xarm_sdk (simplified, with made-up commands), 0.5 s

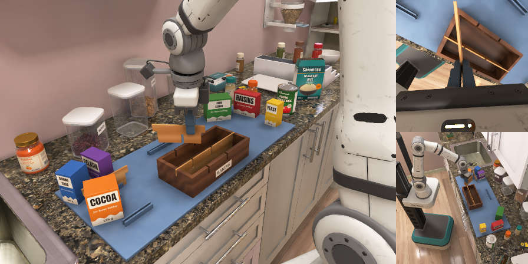R 481 77 176, 13 -7 -99, 87 -48 15, 3. Camera -93 297 503, 81 -33 -48, -39 -92 -2
arm.set_servo_cartesian([481.2, 77.3, 176.1, 171.5, 0.1, 61.0])
arm.set_gripper_position(23)

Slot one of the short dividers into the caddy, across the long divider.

arm.set_servo_cartesian([509.8, -6.6, 140.1, 168.1, -7.9, 27.7])
arm.set_gripper_position(0)
